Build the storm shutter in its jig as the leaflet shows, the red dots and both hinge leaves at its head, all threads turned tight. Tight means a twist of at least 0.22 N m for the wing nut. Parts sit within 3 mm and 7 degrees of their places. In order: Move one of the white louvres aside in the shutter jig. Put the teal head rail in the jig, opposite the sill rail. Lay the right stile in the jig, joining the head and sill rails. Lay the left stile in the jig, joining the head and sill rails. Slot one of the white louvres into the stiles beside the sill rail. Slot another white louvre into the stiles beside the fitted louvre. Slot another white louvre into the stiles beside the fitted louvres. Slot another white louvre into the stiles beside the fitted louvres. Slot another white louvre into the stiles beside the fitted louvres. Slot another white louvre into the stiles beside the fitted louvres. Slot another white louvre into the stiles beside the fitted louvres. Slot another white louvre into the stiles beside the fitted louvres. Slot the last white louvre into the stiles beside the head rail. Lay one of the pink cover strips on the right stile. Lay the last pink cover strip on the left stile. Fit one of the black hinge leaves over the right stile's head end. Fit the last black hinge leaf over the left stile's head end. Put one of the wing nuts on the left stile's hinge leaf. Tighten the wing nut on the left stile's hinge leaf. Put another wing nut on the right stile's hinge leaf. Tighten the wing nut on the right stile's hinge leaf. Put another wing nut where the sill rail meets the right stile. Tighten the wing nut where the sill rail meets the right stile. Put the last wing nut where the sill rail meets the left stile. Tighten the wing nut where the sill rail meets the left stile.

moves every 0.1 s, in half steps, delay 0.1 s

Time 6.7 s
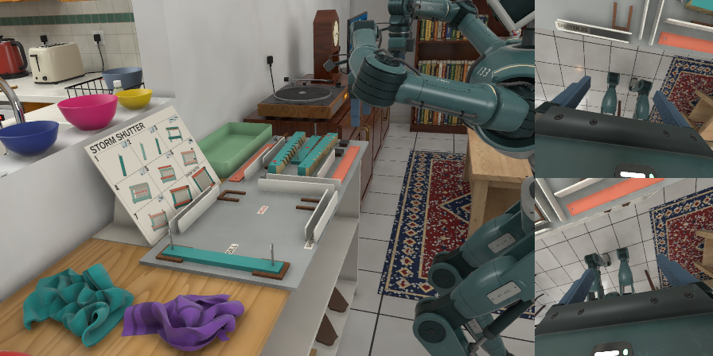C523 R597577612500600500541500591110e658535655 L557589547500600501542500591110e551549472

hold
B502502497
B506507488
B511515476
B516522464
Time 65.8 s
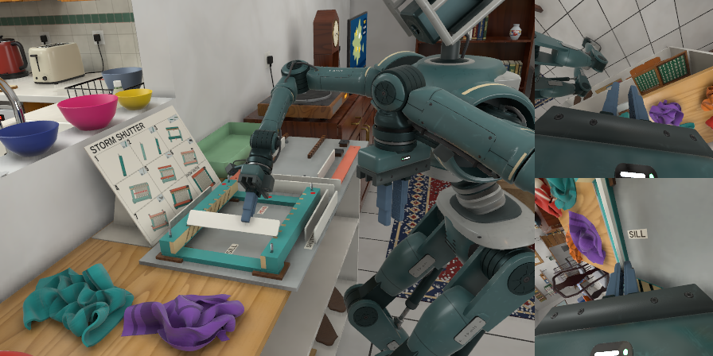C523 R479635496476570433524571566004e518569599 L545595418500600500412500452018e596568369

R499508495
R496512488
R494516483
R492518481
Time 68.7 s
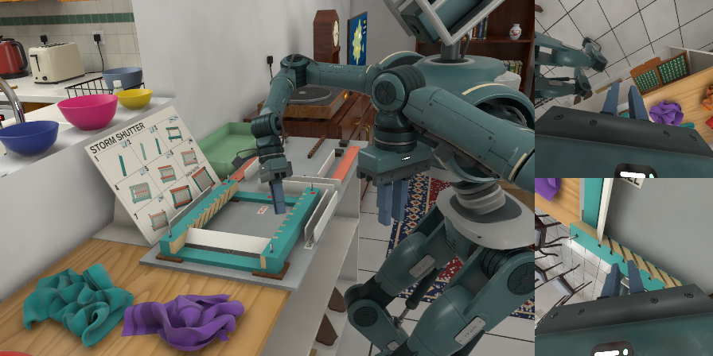C523 R503633504513590459469543585015e517563596 L545595418500600500412500452018e596568369

R570504535528436519500e493462473
R567504533526436523500e494460471
R565504532523436523500
R557502530519442523500
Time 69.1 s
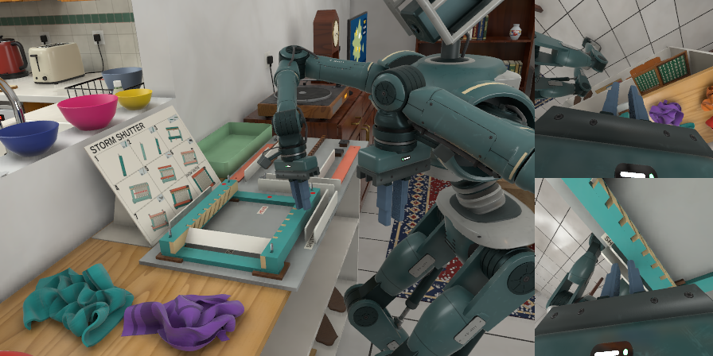C523 R517634511513598486429519567015e515556590 L545595418500600500412500452018e596568369

R547508523514452520500
R535510516510464515500
R519512507505480508500
R507510504501492503500
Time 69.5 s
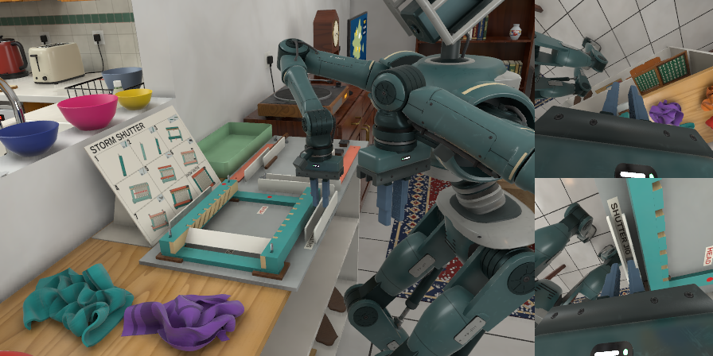C523 R527636517501600500408501538015e514551585 L545595418500600500412500452018e596568369

R503506502
R502500501500500500500
hold
hold
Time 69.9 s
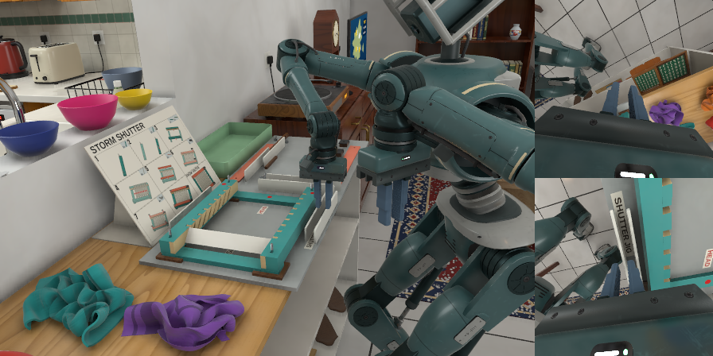C523 R528637517500600500406499535015e514552585 L545595418500600500412500452018e596568369

R500506500
R500512500
R500522500
R500530500
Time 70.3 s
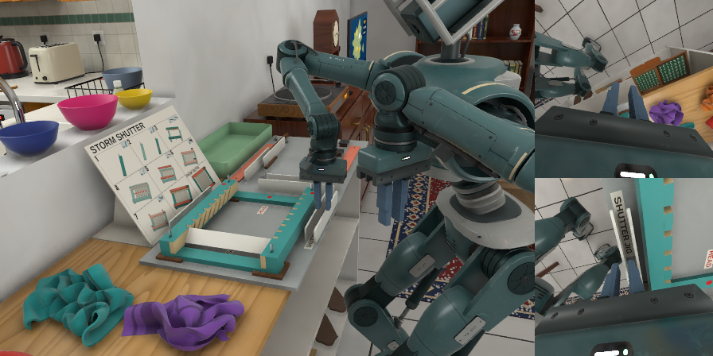C523 R528639517500600500406499535015e514552584 L545595418500600500412500452018e596568369

R500532500
R500530500e495512485
R498524499e496508488
R500516500
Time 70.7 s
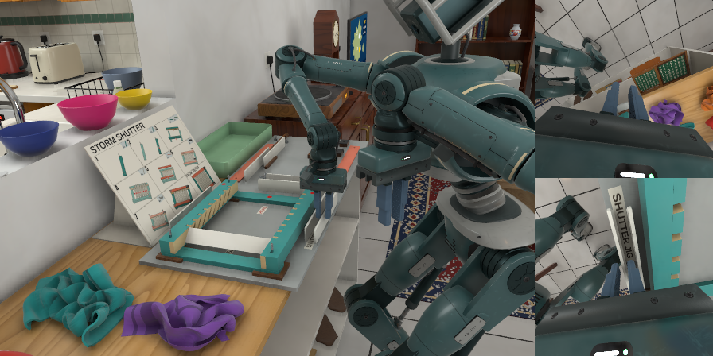C523 R528645517500600501406499535015e513556582 L545595418500600500412500452018e596568369

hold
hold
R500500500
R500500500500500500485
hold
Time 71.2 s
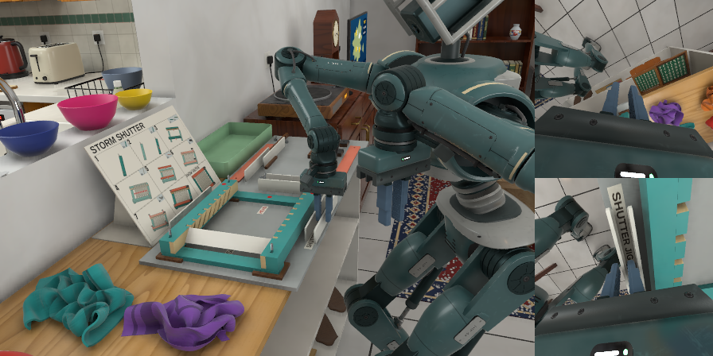C523 R528647517500600500406500535015e512557582 L545595418500600500412500452018e596568369

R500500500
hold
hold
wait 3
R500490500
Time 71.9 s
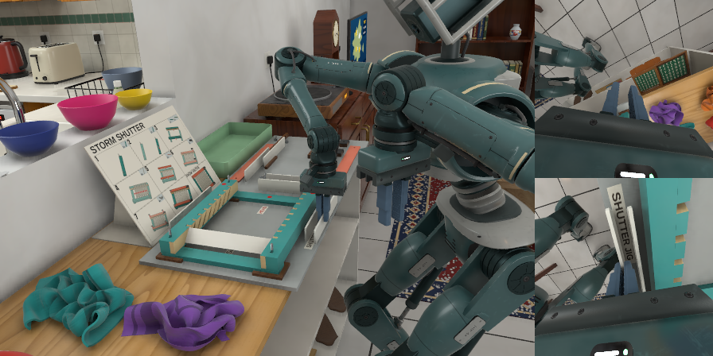C523 R528647517500600500406500535004e512557582 L545595418500600500412500452018e596568369

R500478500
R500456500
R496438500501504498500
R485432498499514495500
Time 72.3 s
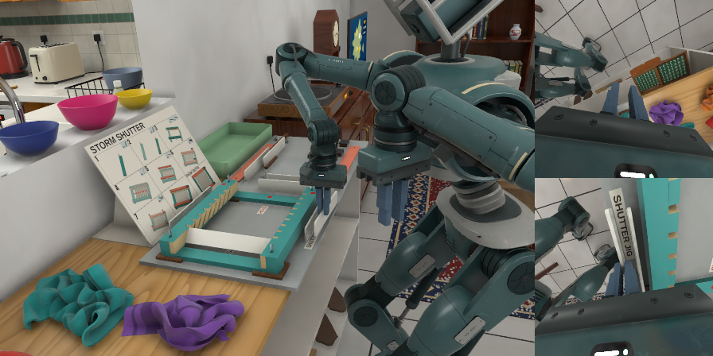C523 R528640517500600500406500535005e513554583 L545595418500600500412500452018e596568369

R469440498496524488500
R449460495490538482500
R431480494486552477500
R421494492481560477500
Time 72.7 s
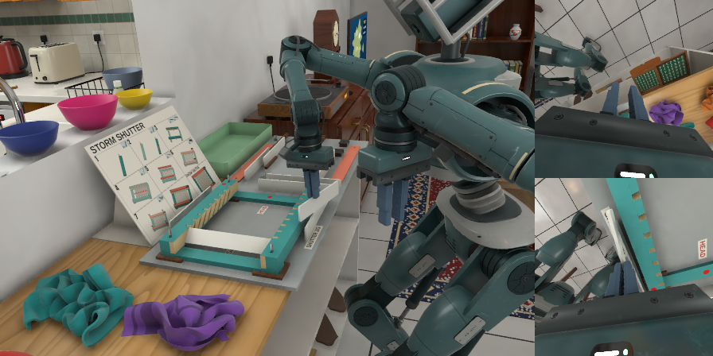C523 R520629516509599494417511554004e517550590 L545595418500600500412500452018e596568369

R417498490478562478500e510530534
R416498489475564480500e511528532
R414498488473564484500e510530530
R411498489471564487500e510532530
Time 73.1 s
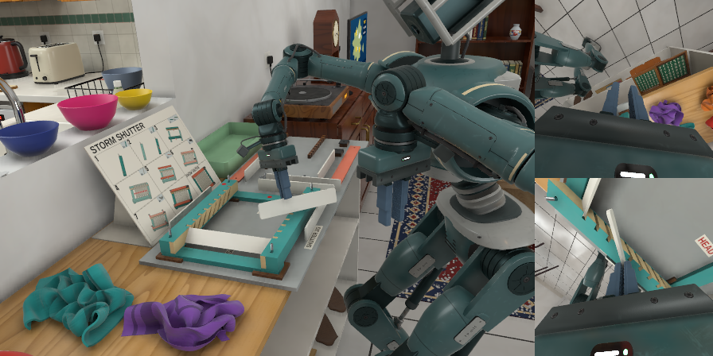C523 R503628514517594471453534581004e519557598 L545595418500600500412500452018e596568369

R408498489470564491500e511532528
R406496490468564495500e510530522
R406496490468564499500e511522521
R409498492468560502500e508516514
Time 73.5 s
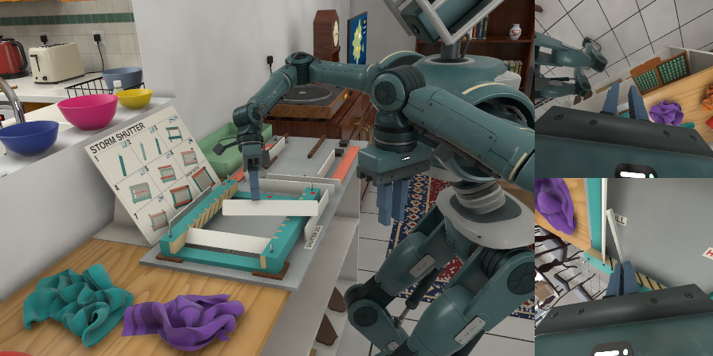C523 R483627511503584445495555583004e521563603 L545595418500600500412500452018e596568369

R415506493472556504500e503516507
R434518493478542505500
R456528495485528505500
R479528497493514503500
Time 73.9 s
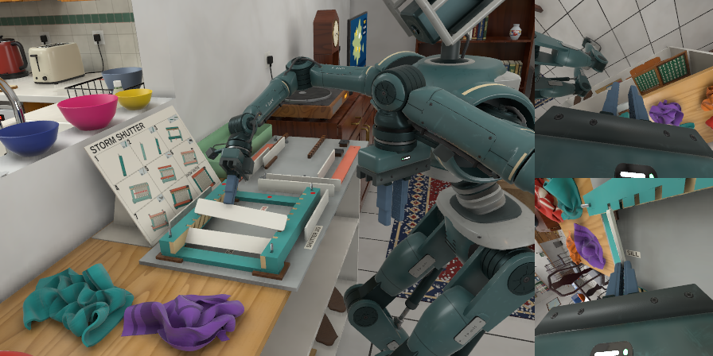C523 R467629510479572434521570569004e522567605 L545595418500600500412500452018e596568369

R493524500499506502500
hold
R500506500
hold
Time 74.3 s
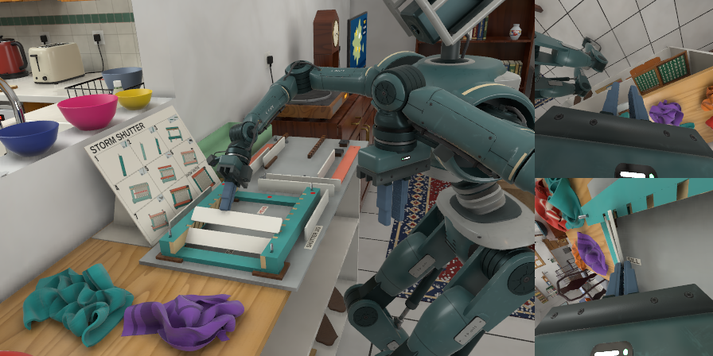C523 R465633510476570433525571565004e521570604 L545595418500600500412500452018e596568369

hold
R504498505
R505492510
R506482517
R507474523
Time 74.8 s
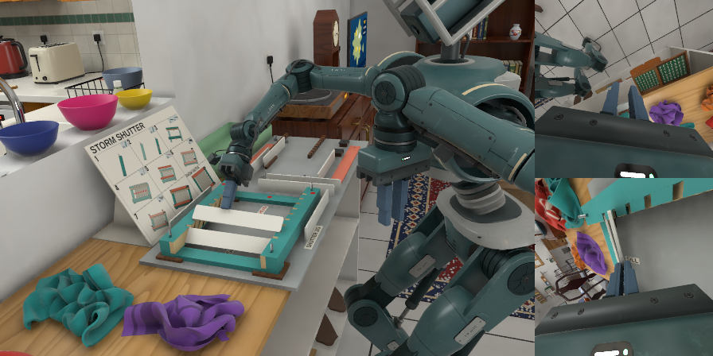C523 R466632511476571433524571566004e522569605 L545595418500600500412500452018e596568369

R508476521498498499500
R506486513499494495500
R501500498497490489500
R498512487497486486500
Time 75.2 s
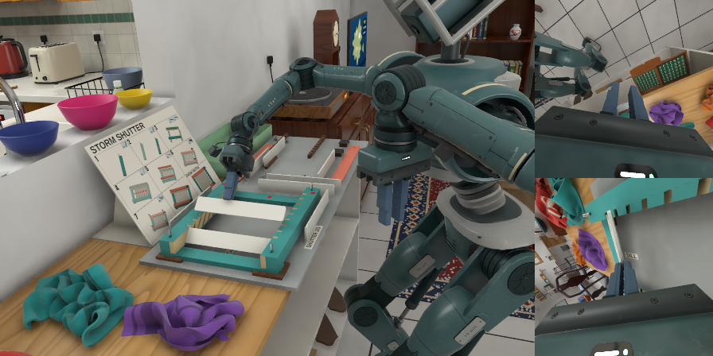C523 R467628515479571432524571567004e524568609 L545595418500600500412500452018e596568369

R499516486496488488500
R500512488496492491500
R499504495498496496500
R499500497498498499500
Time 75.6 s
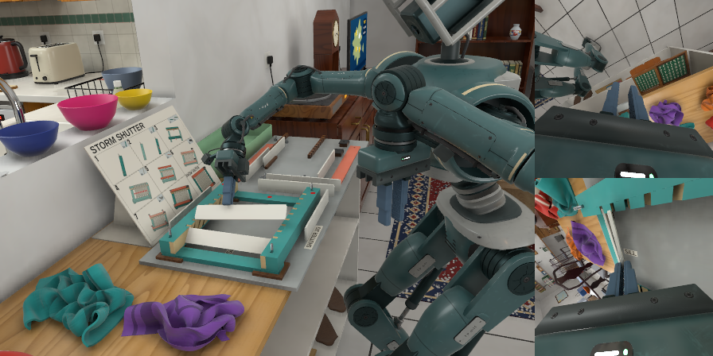C523 R467630512490570429524571566004e522574606 L545595418500600500412500452018e596568369

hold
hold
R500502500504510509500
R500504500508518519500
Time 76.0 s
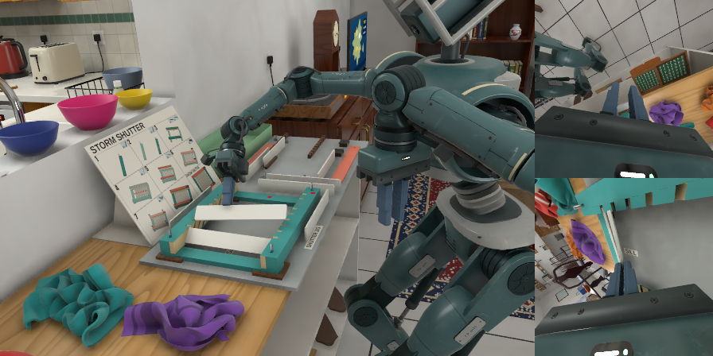C523 R467630512489570429524571566004e522574605 L545595418500600500412500452018e596568369

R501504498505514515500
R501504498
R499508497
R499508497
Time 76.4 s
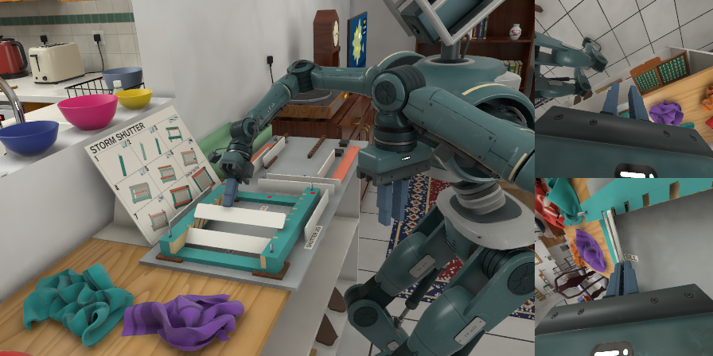C523 R467631512478571433524571567004e523570606 L545595418500600500412500452018e596568369

R499508495
R497508493
R495512490
R495518485
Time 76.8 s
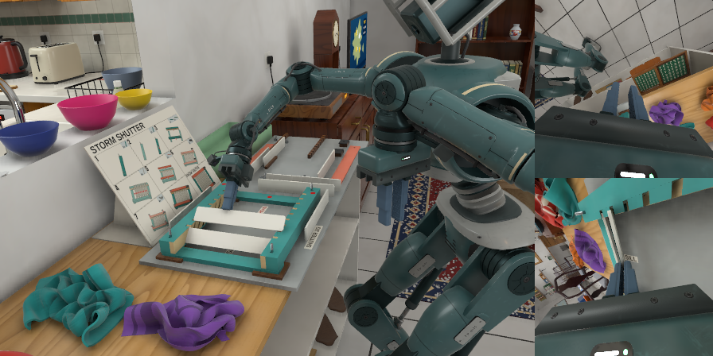C523 R466633511478570432524571566004e522571605 L545595418500600500412500452018e596568369

R492526479
R490534473
R491538472e483510471
R491544469e482512468
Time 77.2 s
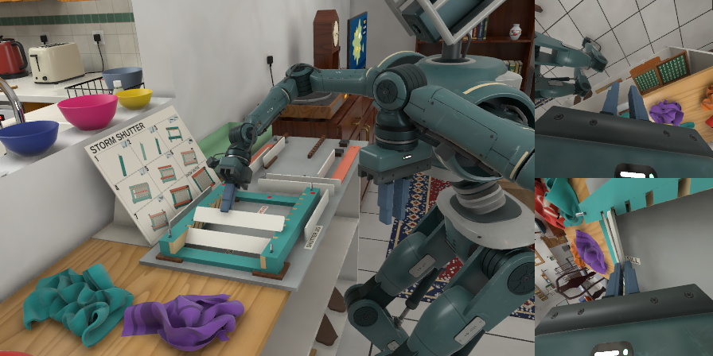C523 R465634509477570432524572565005e521572604 L545595418499600500412499452018e596568370

R493540473e482514468
R496538476503498499500
R498532480
hold
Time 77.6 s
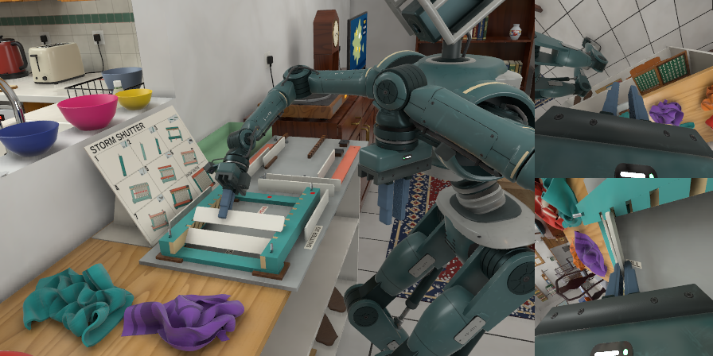C523 R464636507477569432524572565004e519573601 L546595418499600500412499452018e596568369

hold
R501524487
R503520490
R505510499
R508502507
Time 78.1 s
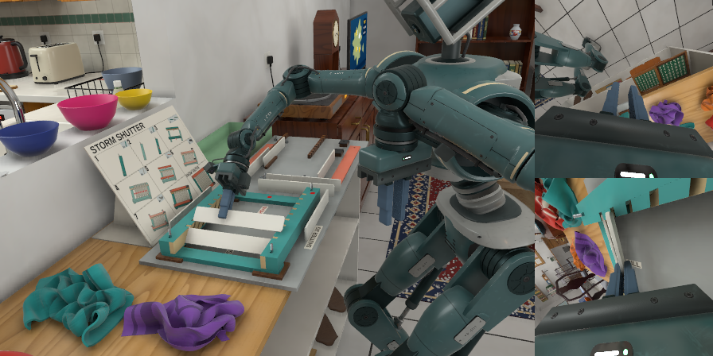C523 R464636507477569432524572565004e519573601 L545595418500600500412500452018e596568369

R512492514
R509480520
R508474521
R506476520499500502500
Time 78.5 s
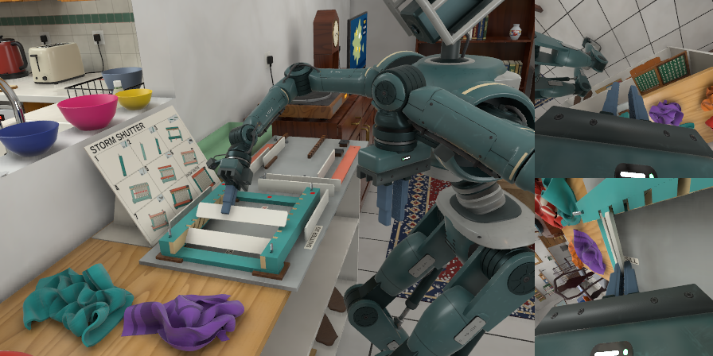C523 R466634510478570432523571566004e521571603 L545595418500600500412500452018e596568369

R505482515496500502500
R502486508
R501494503497498501500
hold
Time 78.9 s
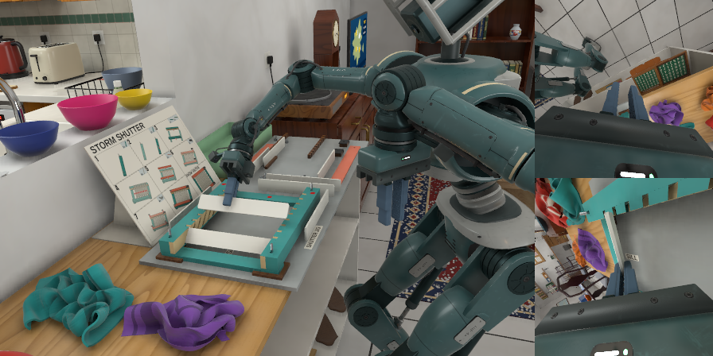C523 R467630512477569431523573565004e523570607 L545595418500600500412500452018e596568369

hold
hold
R500502500501502498500
R500504500
R499506497
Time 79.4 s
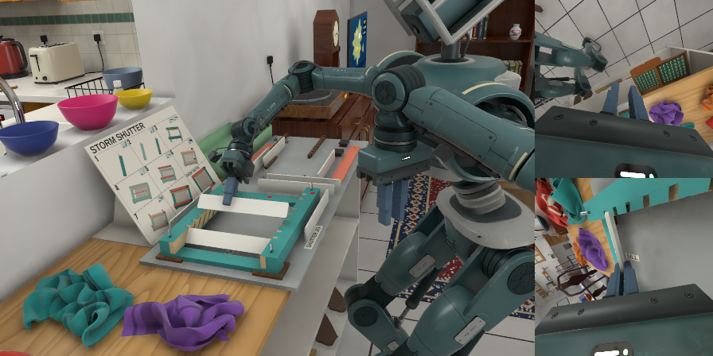C523 R467631513477569431523573565004e523570607 L545595418500600500412500452018e596568369

R499508497
R499508497
R499506497
R499508497
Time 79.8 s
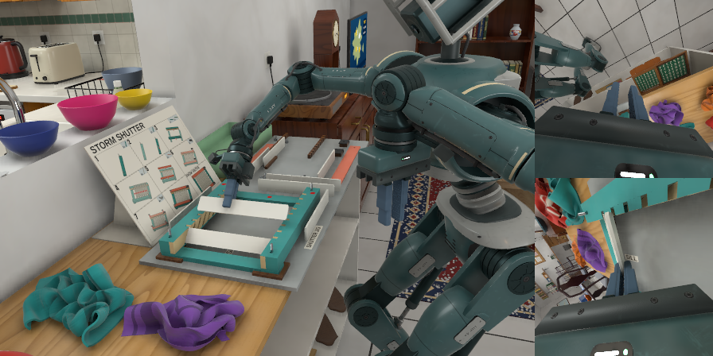C523 R467632512477569431523572565004e523571607 L545595418500600500412500452018e596568369

R499510495
R496512488
R494516483
R492518481
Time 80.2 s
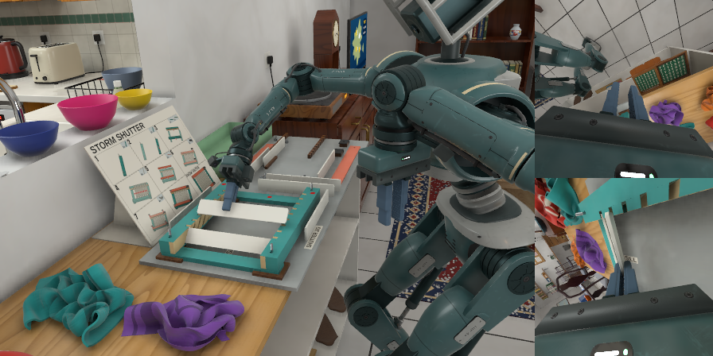C523 R466634511477569431523572565004e522572605 L545595418500600500412500452018e596568369

R492520481
R492520481
R496522484
R494520487
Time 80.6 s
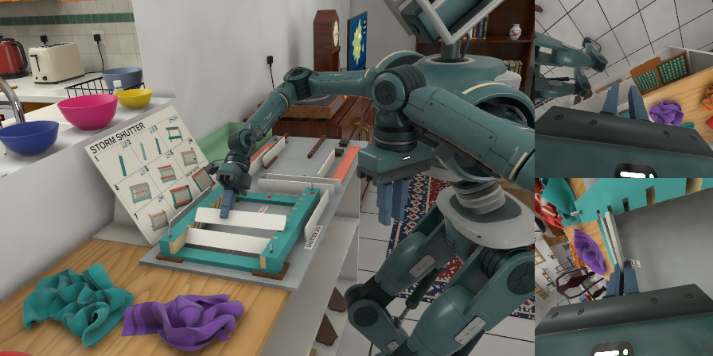C523 R465637506478569430524573564004e520575602 L545595418500600500412500452018e596568369

R495516492
R498512496
R498510499
hold
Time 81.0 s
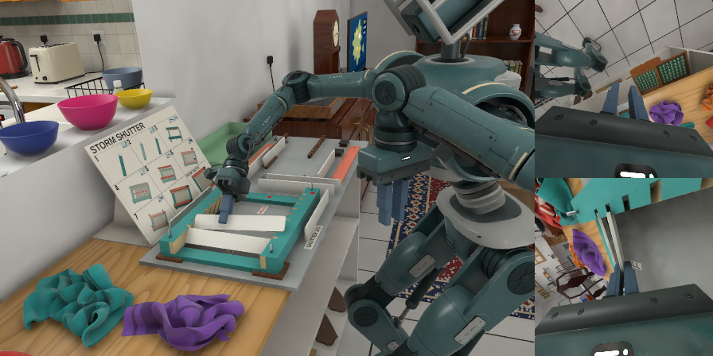C523 R464639504479568430524573564004e519577600 L545595418500600500412500452018e596568369

hold
hold
R499508502502500504500
hold
hold
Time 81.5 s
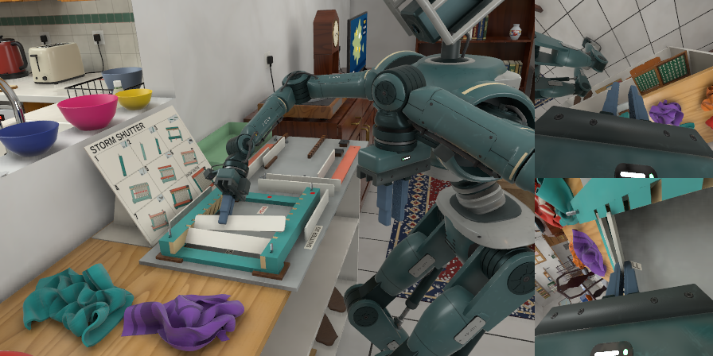C523 R464639504479568430524573564004e519577600 L545595418500600500412500452018e596568369

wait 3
R501504505
R503498511
R506488517
R507482523e511476521
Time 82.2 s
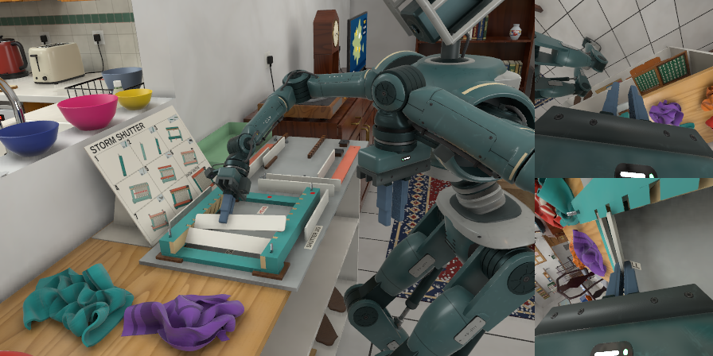C523 R464639505478568430523573564004e519576600 L545595418500600500412500452018e596568369

R507476523
R507476523
R508476521
R506476517
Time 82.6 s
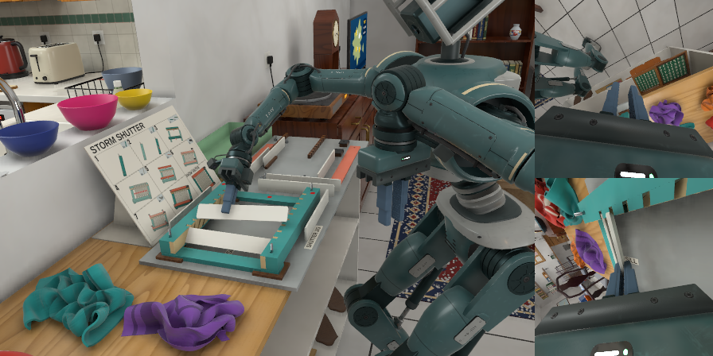C523 R466634511477569431523573565004e522572605 L545595418500600500412500452018e596568369

R504480509
R502486504
hold
R500498500
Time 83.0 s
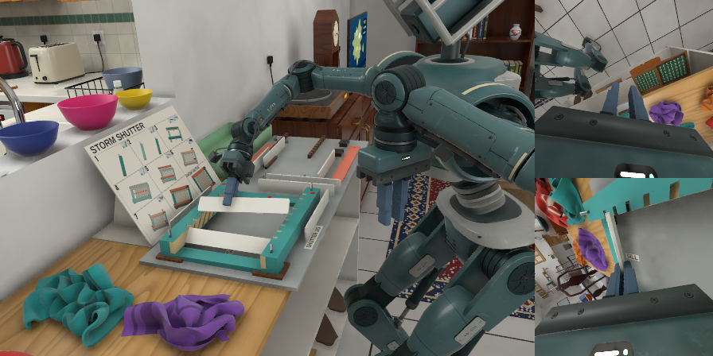C523 R467630512477569431523573565004e523570607 L545595418500600500412500452018e596568369

hold
hold
R498504496502502501500
R495508492502504504500
R493512489504506505500
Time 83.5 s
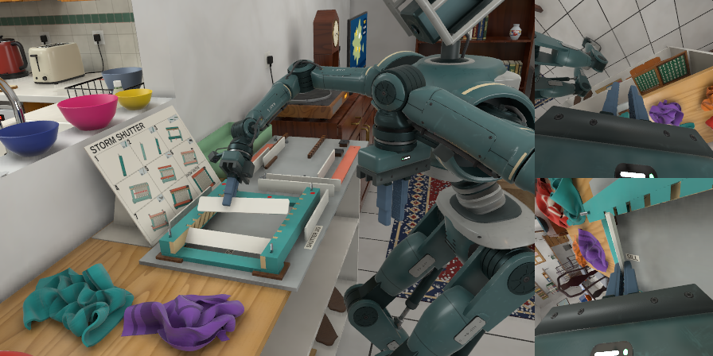C523 R466631512476569432523572565004e523570607 L545595418500600500412500452018e596568369

R490514485506508506500
R492512486504508505500
R495510490501504505500
R498506496501502503500
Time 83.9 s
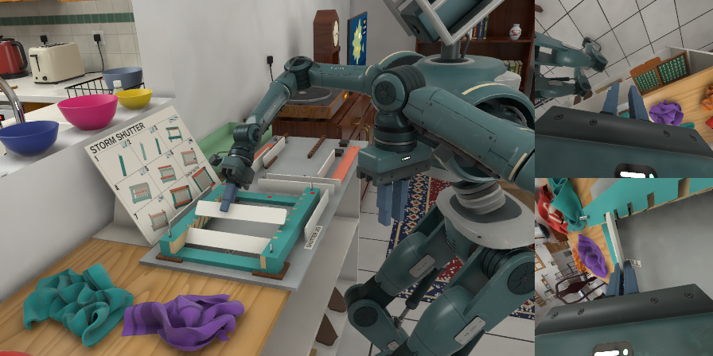C523 R465634509471570435523571566004e520567603 L545595418500600500412500452018e596568369

hold
hold
R500502500
R498504499
R498506499
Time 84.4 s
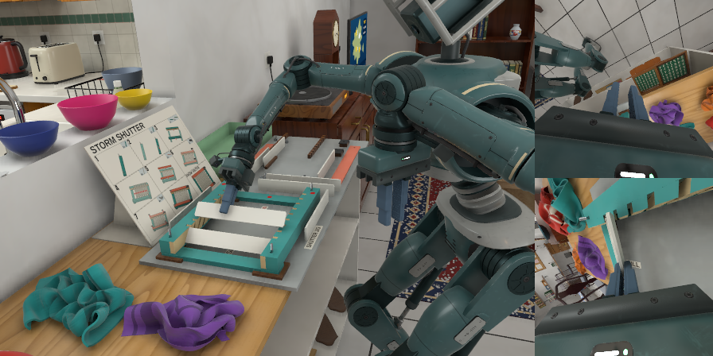C523 R465634509470570435523571566004e520566602 L545595418500600500412500452018e596568369

R498506499
R498508499
R499508497
R499508495
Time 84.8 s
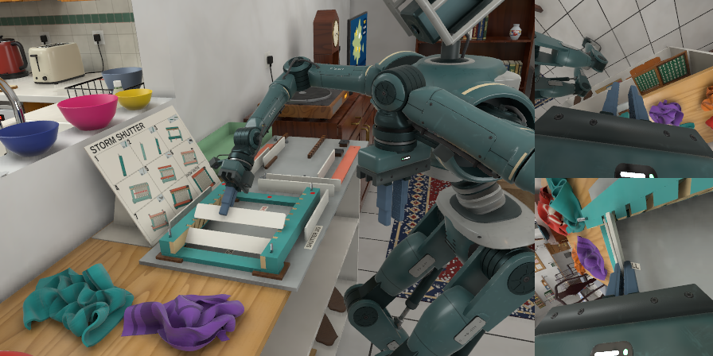C523 R464636509470570435523571566004e520567602 L545595418500600500412500452018e596568369

R497510493502502501500
R495514490
R492518486
R491526483
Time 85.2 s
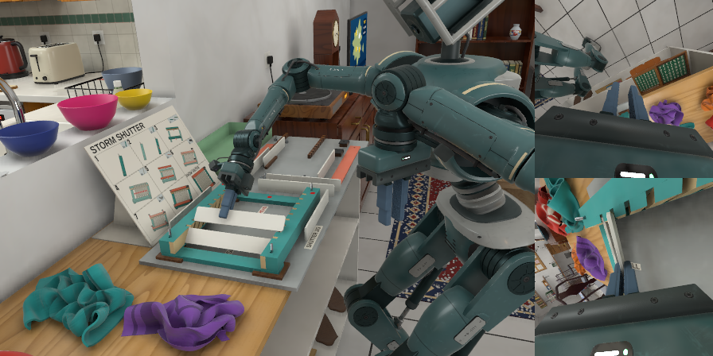C523 R464637507470570435524572565004e519568600 L545595418500600500412500452018e596568369

R489536475
R486544468e480512463
R485550463e477516456
R495506497501500498500 B500500500
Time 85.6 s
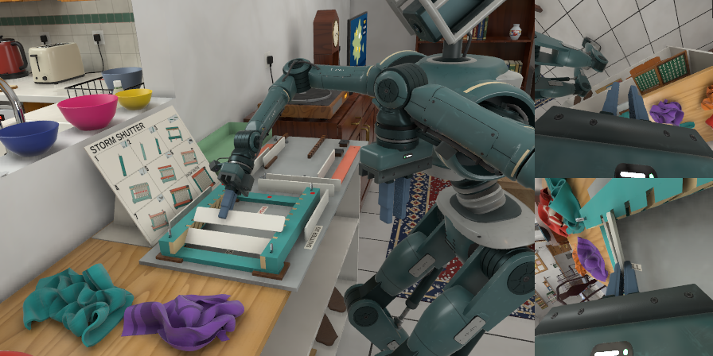C523 R464637507469569435524572565004e518568599 L546594419499600500412499453018e596568370

R497500501
R497486510
hold
hold
